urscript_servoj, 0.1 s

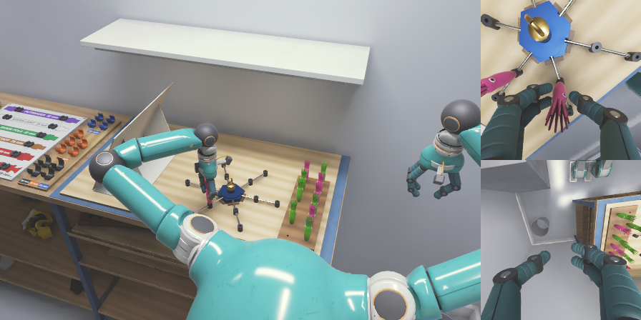R joints 167 92 -85 110 128 -115 -30, 358 -272 330, 16 1 -99, 0 100 1, 31, tips 0 -25 145, 12 24 147, -12 23 147. L joints 103 108 -62 126 -72 91 -92, 390 354 84, 1 2 -100, -73 -68 -2, 24, tips 0 21 144, 12 -20 146, -12 -19 146. Torso joints 370. Base. Camera -486 -124 975, 74 30 -60, 38 -92 0
servoj([2.9140, 1.6077, -1.4880, 1.9123, 2.2423, -2.0031, -0.5246]) # right
rq_move(192) # right
set_thumb([0.000, -0.025, 0.145]) # right
set_index([0.012, 0.024, 0.147]) # right
set_middle([-0.012, 0.023, 0.147]) # right
servoj([1.7940, 1.8878, -1.0860, 2.1941, -1.2487, 1.5862, -1.6137]) # left
rq_move(207) # left
set_thumb([0.000, 0.021, 0.144]) # left
set_index([0.012, -0.020, 0.146]) # left
set_middle([-0.012, -0.019, 0.146]) # left
set_torso([0.370])
set_base([0.000, 0.000, 0.0000])

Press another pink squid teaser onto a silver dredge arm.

set_thumb([0.000, -0.024, 0.146]) # right
servoj([1.8115, 1.8855, -1.0647, 2.1800, -1.2275, 1.6206, -1.6148]) # left
rq_move(179) # left
set_thumb([0.000, 0.030, 0.145]) # left
set_index([0.012, -0.029, 0.146]) # left
set_middle([-0.012, -0.029, 0.146]) # left
